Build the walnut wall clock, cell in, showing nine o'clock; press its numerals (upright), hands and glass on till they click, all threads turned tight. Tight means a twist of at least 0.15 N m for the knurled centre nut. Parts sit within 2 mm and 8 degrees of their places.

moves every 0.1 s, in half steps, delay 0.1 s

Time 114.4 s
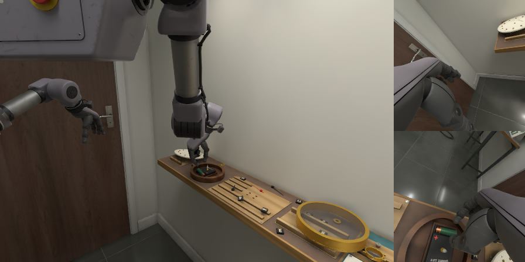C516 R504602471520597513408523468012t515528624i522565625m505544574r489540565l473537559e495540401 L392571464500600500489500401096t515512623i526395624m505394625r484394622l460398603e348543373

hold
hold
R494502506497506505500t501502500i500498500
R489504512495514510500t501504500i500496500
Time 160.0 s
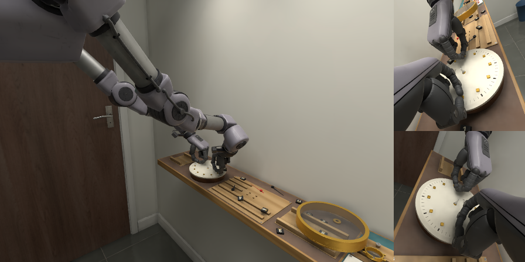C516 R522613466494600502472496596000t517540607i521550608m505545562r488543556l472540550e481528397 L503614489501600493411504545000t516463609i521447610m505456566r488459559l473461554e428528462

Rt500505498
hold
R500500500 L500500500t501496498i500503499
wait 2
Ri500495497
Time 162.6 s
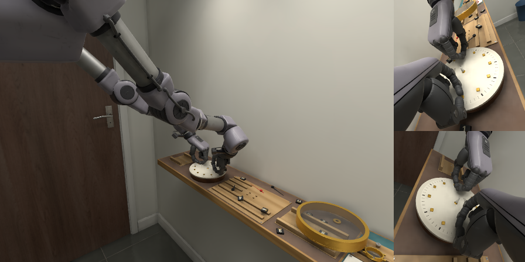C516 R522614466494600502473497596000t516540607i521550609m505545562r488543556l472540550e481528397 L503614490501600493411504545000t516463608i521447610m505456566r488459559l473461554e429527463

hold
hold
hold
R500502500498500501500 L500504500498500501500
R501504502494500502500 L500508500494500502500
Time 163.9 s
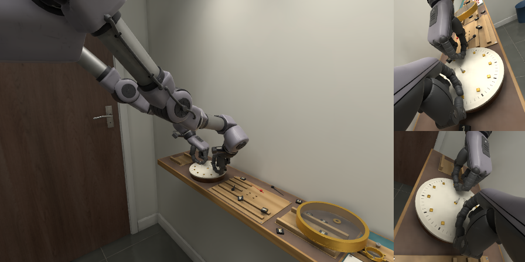C516 R522614466493600500473498596000t515540607i521550609m505545562r488543556l472540550e482527398 L503614490501600492411505545000t515463608i521448610m505456564r488458558l472461553e430525464

R503500501496494501500 L497500499
L497502499498494501500
R502500499500496500500i500494497 L497502499
Lm500499499r500500499l500499499
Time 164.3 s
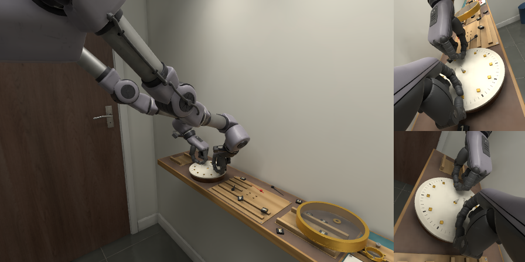C516 R523614466493600498470499595000t515540607i521550609m505545562r488543556l472540550e485523400 L502615489501600490409505542000t515463608i521448610m505456564r488458558l472461553e429526463

R498502501500502500500 L502500499500502500500t502495497i500505497
R497502497500506500500t501506498 L502500499500504500500r500499498l500499499
R495502497500506500500 L503500501500506500500t502496498i500504498
R497502497500506500500 L503500501500506500500i500503499m500501501r500500501
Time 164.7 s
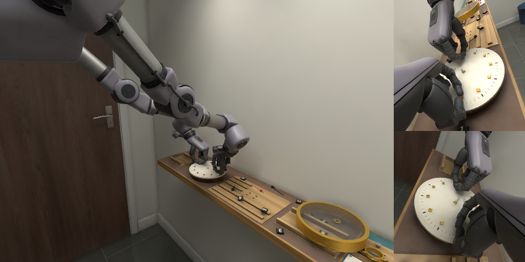C516 R522614466493600499472499596000t515540608i521549609m505545562r488543556l472540550e484524400 L503614489500600490410505544000t515463608i521448610m505455563r488457556l472460552e429525464

R497502499500504500500t501506497 L503500503500506500500m500501502r500501502l500501501
R497502497500504500500 L501502502500506500500r500501503l500501502
R497502497500504500500 L501500502i500502498m500500502r500501502
Li500503498e500500500
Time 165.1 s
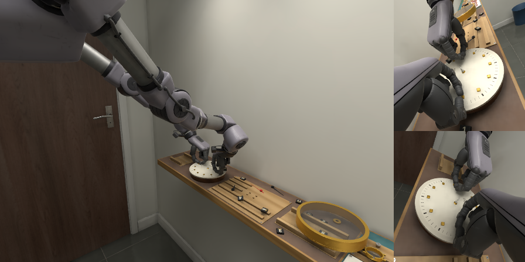C516 R522614466493600499475499597000t515540608i521549609m505545562r488543556l472540550e481528398 L503614490500600490412505548000t515463608i521448610m505456565r488458559l472461553e435517469

R500502500500498500500 L497502499500498500500
R503500501500496500500 L497502499500496500500r500500499
R503500501500494500500 L497502497500494500500i500504498m500500499
Lt501495498l500500499
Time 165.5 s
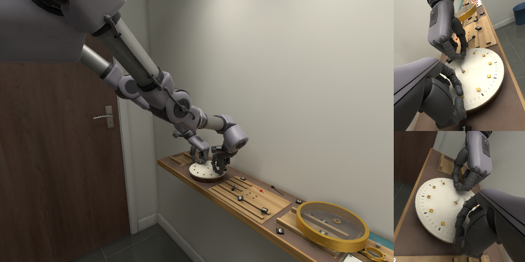C516 R522614466493600499473499596000t515540608i521549609m505545562r488543556l472540550e482527398 L503614490500600490411505546000t515463608i521448610m505456566r488458558l472461553e431523466

Li500505497m500500498r500499499
Lr500499498l500499498
Lm500500498
R500502500
R501504502499500503500 L500504500499500503500
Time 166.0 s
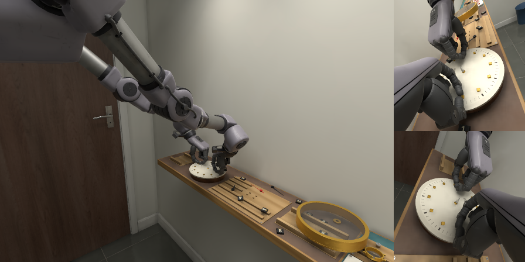C516 R522614466493600499472499596000t515540608i521549609m505545562r488543556l472540550e483526399 L503614490500600490411505545000t515463608i521448610m505456563r488457556l472460551e431524465

R500506500495500504500 L497504499497500503500e535446535
R500500500500500500500e497502499 L500498500500500500500t502494498i500506497m500499499e495506497
R497500499500500500500 L497498499500500500500
Lt502493497
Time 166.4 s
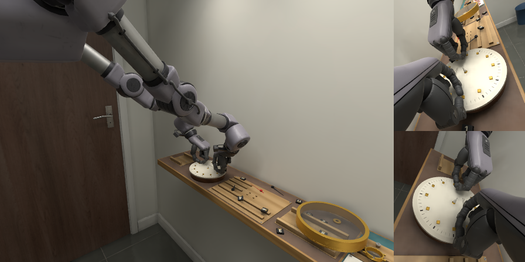C516 R522614466491600498472500596000t515540608i521549609m505545562r488543556l472540550e484525400 L502615489499599489411504545000t515463608i521448610m505455562r488457556l472460551e432523466

Li500507496
hold
hold
Lt502494497i500505497
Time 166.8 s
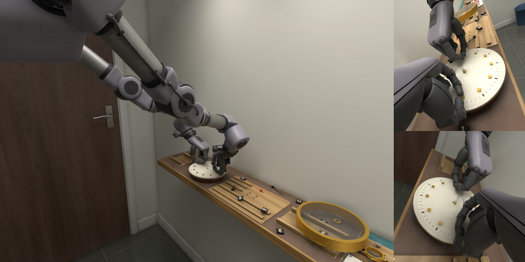C516 R522614466491600497472500596000t515540608i521549609m505545562r488543556l472540550e485524400 L503614489499599489411504545000t515463608i521448610m505455562r488457556l472460551e432522466

Rt501504499i500496498m500500499r500500499 L501500502t501496498i500504498m500501501
Rt501502500i500498499m500499501r500499500l500500501 Li500503498m500501502r500500501l500501501
Rm500499503r500499502l500499502 Lm500501503r500501502l500501502
Rt500502499m500499504r500499503l500499503 Lm500500503
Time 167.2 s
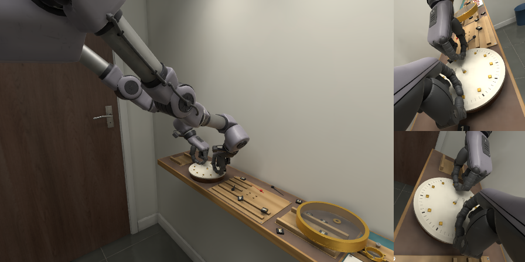C516 R522614466491600497472500596000t516539608i521549609m505545563r488542556l472540551e485524400 L503615489499599489411504545000t515463608i521448610m505456564r488458557l472460552e432522467

Rt500502499i500498499m500499504r500499503l500499503 Lm500500502r500501502
Rr500499502l500499502
Rr500499502
Rm500500501
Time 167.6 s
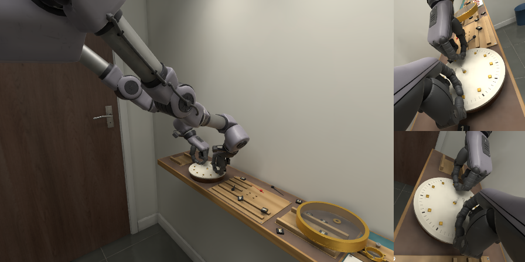C516 R522614466491600497472500596000t515539608i521550610m505544567r488541559l473539554e485524400 L503615489499599489411504545000t515463608i521448610m505456566r488459559l472461553e432522467

Rr500500501 Lm500500501
R502500499498500501500t500500499i500500499m500500501r500500501l500500501 L498500501499500503500t501498499i500502499
R502498499t500496500i500506500m500500503r500500503l500499503 Lt500501500i500499500m500500499
Rt500492500i501511500m500500506r500499505l500499504 Lm500500499
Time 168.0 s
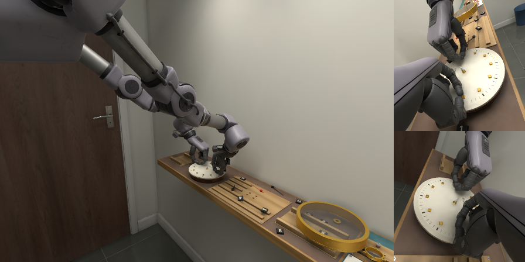C516 R522614466491600497472501596000t515539608i521550609m505544568r489541561l473539555e485523400 L502615489498599489411504545000t515463608i521448610m505456567r488459559l472461553e432521467

Rt500492500i501511500r500499505l500499504
Rt500495500 Lt500504500i500494500m500501504r500501503l500501503
Ri500502500 Lt500507500i501491500m500500505r500501505l500501504
Lt500506500m500500506r500501505l500501504
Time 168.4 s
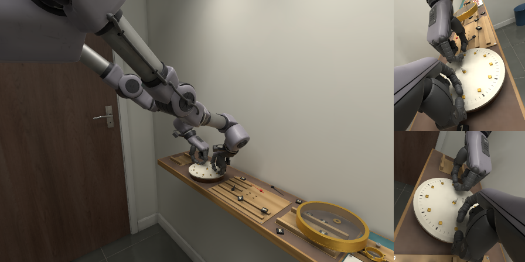C516 R522614466491600497472501596007t515531608i522562609m505544574r489540566l473537559e485523401 L502615489498599489411504545003t515467608i522442610m505456569r489460562l473462556e433521467

Lt500502500m500500504r500500504l500501503
Lm500500503r500500502l500501502
hold
L500498500m500500501l500500501
R500498500 L502496499
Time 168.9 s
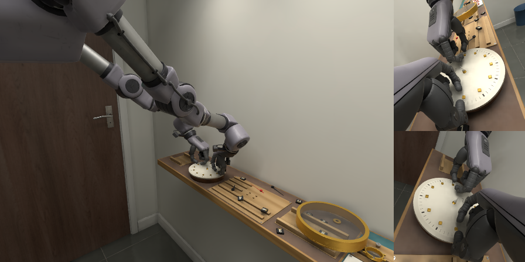C516 R522614466491600497472501596007t515531608i522561609m505544574r489540566l473537559e485523401 L502615489498599489411504545007t515469608i522438610m505456574r489460565l473463559e433521467

R500490500 L501492497
R500482500 L500484500
R498476501 L497478499r500500501
R498474501 L500474500
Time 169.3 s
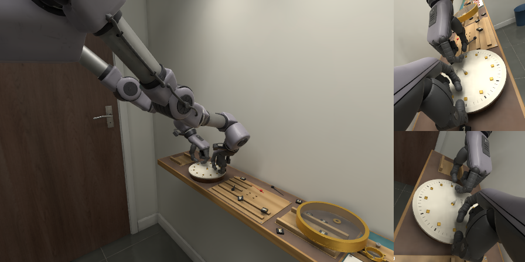C516 R522611466491600497472501596007t515531608i522561609m505544574r489540566l473537559e482527399 L503612490498599489411503545007t515469608i522438610m505456574r489460565l473462559e429526464

R500478500 L502478499
hold
hold
hold
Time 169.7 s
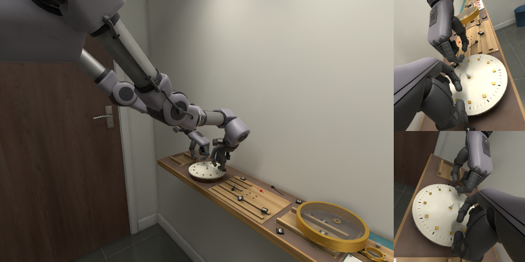C516 R522608466491600497472501596007t515531608i522561609m505544574r489540566l473537559e480528398 L503609489498599489411503545007t515469608i522438610m505456574r489460566l473462559e428528462

hold
Lt505498501i500496502m500500502
Lt526485502i502477509m500499518r500501508l500500502
Lt543468494i504450507m500467547r500491534l500500516
Lt542452480i506436492m500414540r496448552l495474541
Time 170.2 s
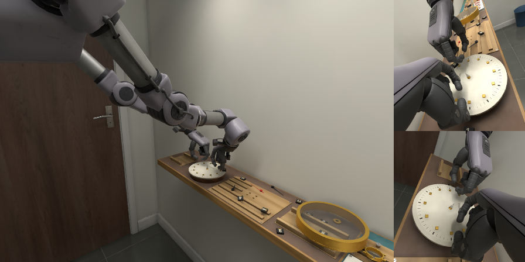C516 R522608466491600497472501596007t515531608i522561609m505544574r489540566l473537559e480528398 L503609489498599489411503545007t524465610i523431614m505457579r489460568l473462560e428528462

Lt519446468i506445478m500396507r492407529l486430534
Lt497458471m500425480r492408495l483418505
Lt489476484i502484486
R499502503i500502501 Lt493492495i501491490m500492492
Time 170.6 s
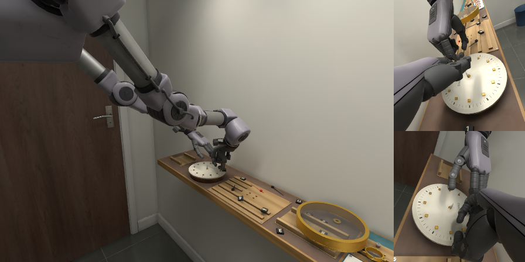C516 R523608466491600497472500596006t515531608i522560609m505544574r489540566l473537559e480529397 L502609490498599489410503545032t565407581i529365605m505355610r482375613l461400601e428527462

Lt495496498m500497497r499495495l499494495
Rt505503502i500504503m500500502 Li501493492l500499499
Rt526516502i502525509m500502518r500499508l500500502 Li501492491l500499500
Rt543533494i505551507m500534548r500511536l500500516 Li501492491
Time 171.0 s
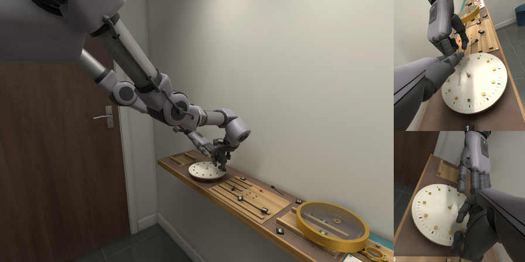C516 R523607466491600497472500596005t518532609i522562611m505543575r489540567l473537560e480529397 L502609490497599489410503544029t556397575i530359600m505346602r480356598l456378586e428527462

Rt542548480i507567492m500587542r496555553l495526541
Rt519554468i506558478m500607509r492598525l486570534 Li501493491
Rt498542471m500584481r492588497l483582505
Ri502516486m500558468r495548480 L504504473i502487485
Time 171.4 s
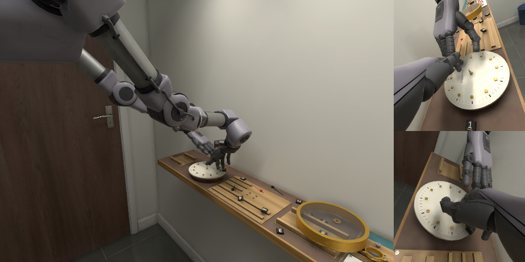C516 R524609463492600496473502596020t568587586i529634606m505610630r483614618l464584605e481529396 L502608493499599489409503542025t556396575i529367607m505346602r480356598l456377585e427528463

Ri501508492m500541467l495522484
Rt495504498i501505494m500533468r499510491 Li502482481
R482478527502500506500m500529467r499510491 L500506468496504506500i502482480
R474470523502508512500i500502497m500528467r499508491 L492500469490494509500i502481479m500502502
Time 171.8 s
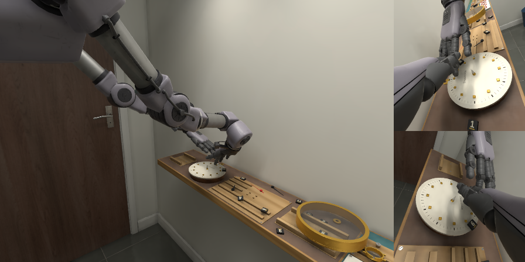C516 R524610462491599495475503597023t558603575i530645595m505637618r481639604l456622585e481529396 L502607493501599488409506541025t556396575i529368607m505345600r480356598l456377585e426529463

R468462517499520521500i500501499m500526467r499505493 L482494470480482515500i502482478
R463460510495532531500i500501499m500523469r500501499 L478486471471470520500i502484479
R466462505492540539500t501500500i500500501m500514477r500499500 L477482480463460523500i501490484
R473466496488544542500i500498503m500511480r500499500 L472482490458452524500i501495490m500503503
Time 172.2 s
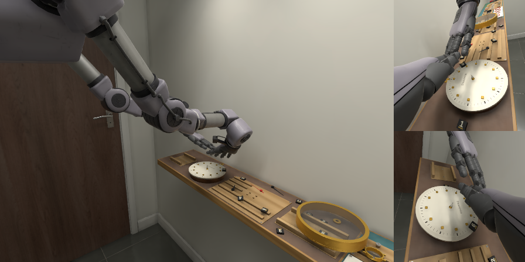C516 R520605462475597495493503600033t556604574i531647593m505658596r480645598l456622585e477533393 L498604491502596471403508522034t556396575i531351589m505343598r480356598l456377585e419534461

R483470487487548544500i500496504r500500499 L462484500454448526500i500501501m500503505
R486474483488550546500t498501500i500498502m500505489 L463484502451446524500i499506511m500504506
R483480480486550549500t499500500i500499501m500494512 L468482504450446521500i499508513m500503503
R485482480487550551500m500489520 L470482504447446517500m500501500
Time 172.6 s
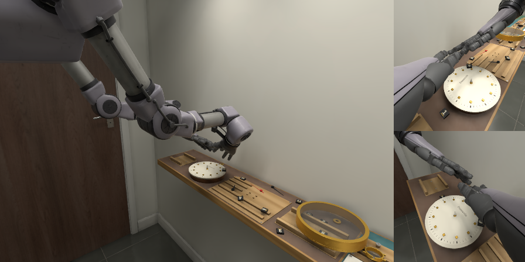C516 R515599460446584500524515596037t556604574i530643596m505668578r480644597l456622585e475536389 L492599489504582443401495485035t556396575i531348584m505344600r480356598l456377585e411539459

R485482480487548551500i500499501m500488519 L469482502446446516500i499506507
R485484480488548552500m500493511 L469482502446446514500m500497497
R483484480488548552500m500495506 L468484500444448514500
R481486481490546552500 L468486500444450514500
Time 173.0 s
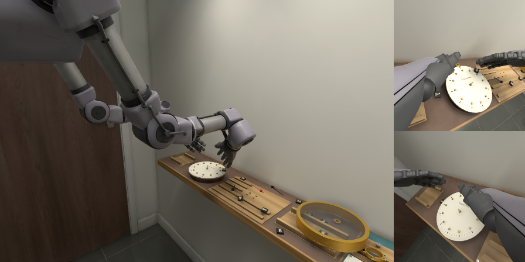C516 R511594457422560517546537581031t556604574i530643597m505656599r480644597l456622585e473540381 L486594488524556421415472454029t556396575i530357596m505348604r480356598l456377585e399544458

R481486481490546554500 L470484497443450512500m500498498
R480484479491546556500 L467484496442450510500m500499499
R480484479491544556500 L467484494440450509500m500499499
R477484480493542555500 L467484494440452509500
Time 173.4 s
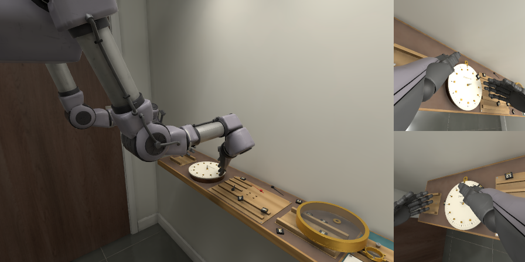C516 R506589453415527545550565557029t556604574i530643597m505653602r480644597l456622585e467545369 L480589488554522419441441445030t556396575i530357596m505345601r480356598l456377585e382548453

R474482479493544557500 L464482493439452507500
R472480478493544557500 L464480493439454507500
R472478478495540554500 L463478491442456504500
R474478479496532546500 L468478492451462504500
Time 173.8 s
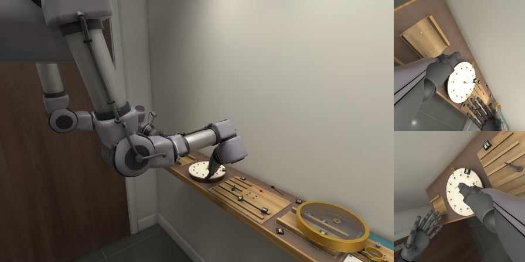C516 R501584449428497569535585539029t556604574i530643597m505653602r480644597l456622585e458549358 L474584487579494438462417460030t556396575i530357596m505345600r480356598l456377585e368549446

R477480482499526536500 L472478492461470502500
R480484485499520528500 L477482495469478502500
R487490492499512517500 L484490497483488499500
L494494500491494499500
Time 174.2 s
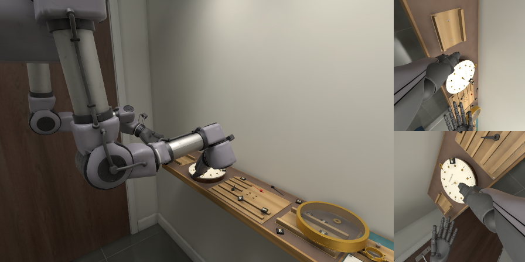C516 R497580446442484580521592533029t556604574i530643597m505653602r480644597l456622585e452550352 L469580486589482457470408475030t556396575i530357596m505345600r480356598l456377585e361548442

hold
hold
hold
R500500500 B502497496
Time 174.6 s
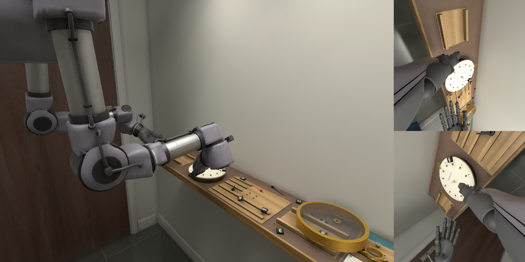C516 R497579446445482582519593533029t556604574i530643597m505653602r480644597l456622585e451550351 L468579486590480460470407477030t556396575i530357596m505345600r480356598l456377585e359548441

B506489485
L504500499 B512477471
B517465456
B522455444
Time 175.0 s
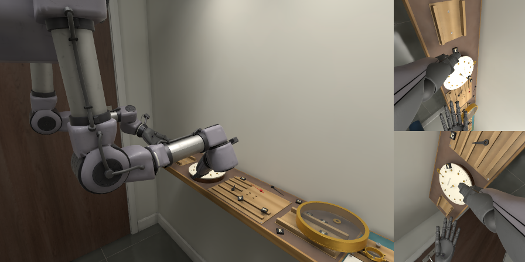C516 R503579441448482584520593532029t556604574i530643597m505653602r480644597l456622585e454550348 L476579482588481457469407478030t556396575i530357596m505345600r480356598l456377585e366548441

B525448435
B528442427
B528441425
B527441426
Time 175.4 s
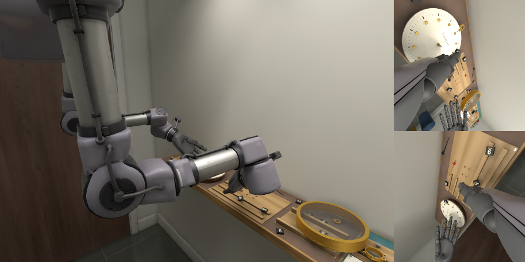C516 R532579412464482592525593528029t556604574i530643597m505653602r480644597l456622585e467550329 L513579457579480441465408485030t556396575i530357596m505345600r480356598l456377585e397548437

B526443429
B524448435
B521458446
B516468458
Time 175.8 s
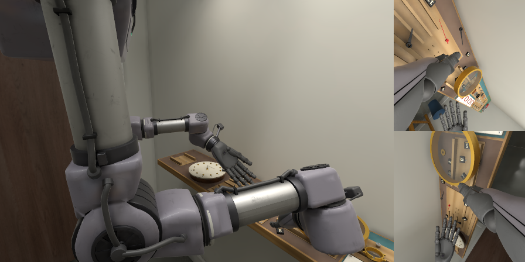C516 R561579368486483597531593521029t556604574i530643597m505653602r480644597l456622585e478550301 L552579416563480425462408493030t556396575i530357596m505345600r480356598l456377585e437548422

B511478471
B505490487
hold
hold
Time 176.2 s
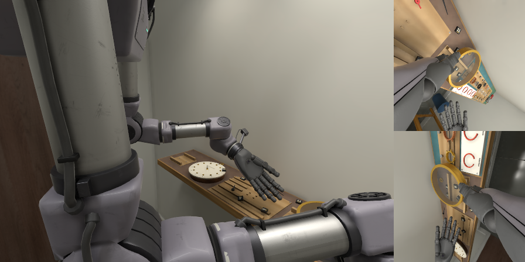C516 R567579353493483598533593519029t556604574i530643597m505653602r480644597l456622585e479550294 L562579402558480421462408496030t556396575i530357596m505345600r480356598l456377585e445548418

hold
hold
hold
hold
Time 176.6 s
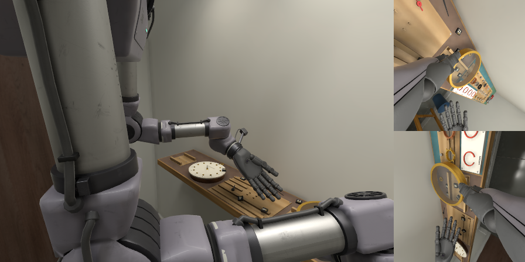C516 R566579355493482598532593519029t556604574i530643597m505653602r480644597l456622585e479550295 L561579403558480421462407495030t556396575i530357596m505345600r480356598l456377585e444548418

R520490502 L513500502
R544482505 L530500503
R583482511 L554498505
R609490513 L565498506
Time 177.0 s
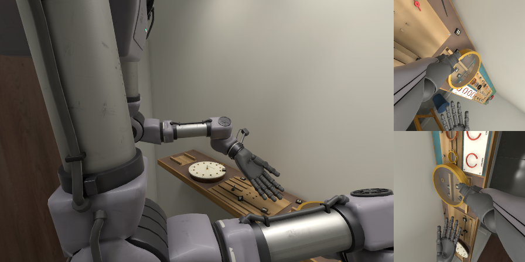C516 R570577355493482598532593519029t556604574i530643597m505653602r480644597l456622585e483550295 L564579403558480421462407495030t556396575i530357596m505345600r480356598l456377585e447548418

R618498514 L568500507
R605504512 L561500507
R575514509 L546500506
R546518506 L533500504
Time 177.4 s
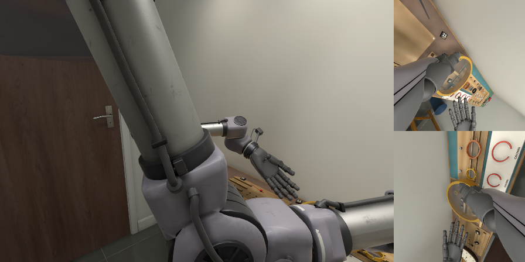C516 R593576358492482598532592520029t556604574i530643597m505653602r480644597l456622585e506544299 L577579405558480421462408496030t556396575i530357596m505345600r480356598l456377585e461549418

R520514502 L515500499
hold
R500502500 L500500500
hold
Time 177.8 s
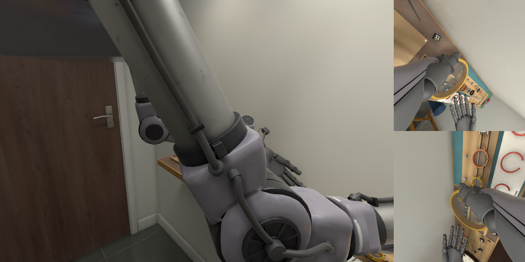C516 R599579359492482598533593520029t556604574i530643597m505653602r480644597l456622585e514541300 L582579405558480421462408496030t556396575i530357596m505345600r480356598l456377585e466548418

R499502503 L500502500502500499500
R499512504 L499512498
R497524505 L501524496
R497524505 L501526497
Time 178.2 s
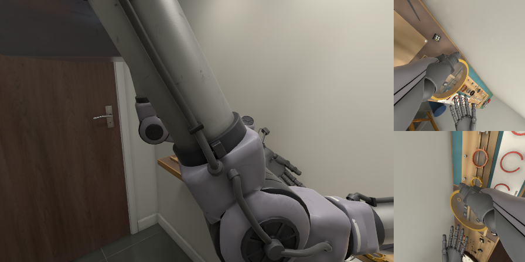C516 R599581359492482598532593519029t556604574i530643597m505653602r480644597l456622585e515541301 L581581405558481421462408495030t556396575i530357596m505345600r480356598l456377585e466548417

R499520503 L501520497
R499514504 L501514497
R498508507 L504508494
R497504511 L505504490
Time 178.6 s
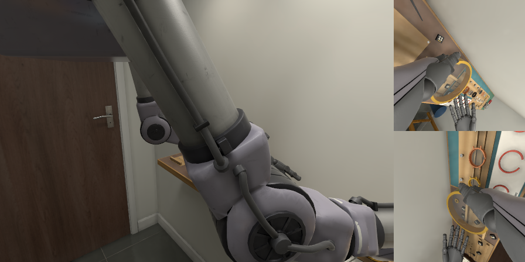C516 R598585360493482598532593519029t556604574i530643597m505653602r480644597l456622585e516540301 L582585404558481421462408495030t556396575i530357596m505345600r480356598l456377585e468548417

R498502513 L506500487
R497500511 L504500488
R497498511r500500501 L505500490m500502502
R497500509m500499501 L503500491m500502502
